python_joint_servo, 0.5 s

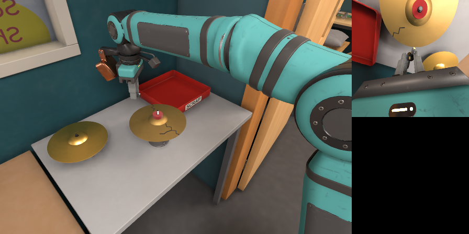R joints 21 12 87 0 81 -39, 730 -255 171, 0 0 -100, -31 95 0, 17. Camera 329 241 587, 33 -69 -64, -89 -45 2
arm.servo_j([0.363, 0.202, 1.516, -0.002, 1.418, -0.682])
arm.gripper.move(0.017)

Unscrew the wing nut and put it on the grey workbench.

arm.servo_j([0.342, 0.328, 1.395, 0.000, 1.414, -1.773])
arm.gripper.move(0.001)
